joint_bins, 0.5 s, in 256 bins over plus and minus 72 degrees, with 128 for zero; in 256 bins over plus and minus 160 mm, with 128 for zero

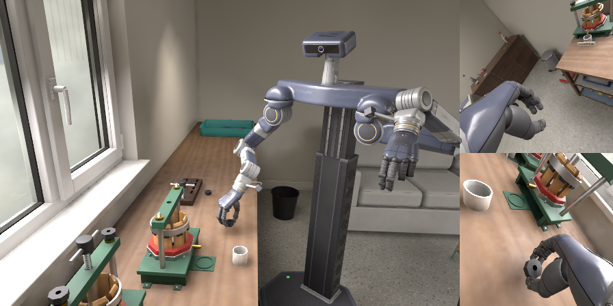R joints 88 40 -126 113 -2 -69 64, 395 -205 43, 0 0 -100, 98 -21 0, 28, tips 15 23 124, 24 68 125, 6 66 125, -10 40 60, -21 40 54. L joints 92 91 -56 114 85 -89 31, 396 380 404, 0 0 -100, -98 -17 0, 16, tips 15 -31 125, 24 -63 125, 6 -63 125, -10 -41 66, -21 -39 60. Torso joints 608. Base. Camera 1238 610 735, -68 -66 -31, -70 72 1

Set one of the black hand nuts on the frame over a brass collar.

128 128 129 129 129 127 127 36 129 129 128 128 128 128 128 128 128 128 129 127 128 129 127 128 128 128 128 128 128 128 44 128 128 128 128 128 128 128 128 128 128 128 128 128 128 128 128 128 128 128
